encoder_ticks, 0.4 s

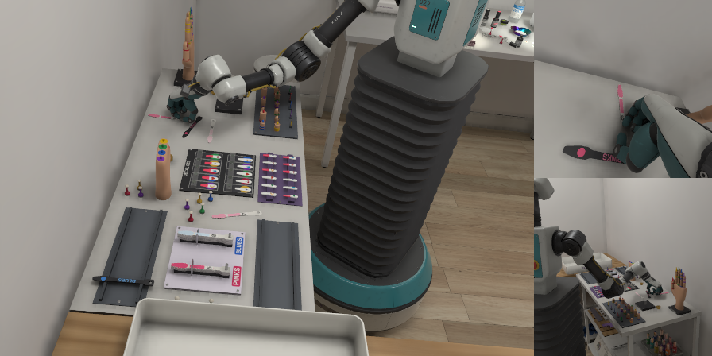R joints 23 25 73 -12 -87 79, 470 -518 -1, 0 3 -100, 7 -100 -3, 4, tips 18 33 106, 18 61 108, 6 44 74, -10 40 66, -22 39 59. Torso joints 312. Base. Camera 1424 387 854, -67 -41 -63, -59 80 11
2313,2328,2879,1916,1056,2944,4,18,33,106,18,61,108,6,44,74,-10,40,66,-22,39,59,312,0,0,2048

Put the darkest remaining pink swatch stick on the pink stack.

2326,2320,2859,1910,1063,2942,4,18,33,106,17,62,109,6,44,75,-10,41,66,-21,39,60,312,0,0,2048
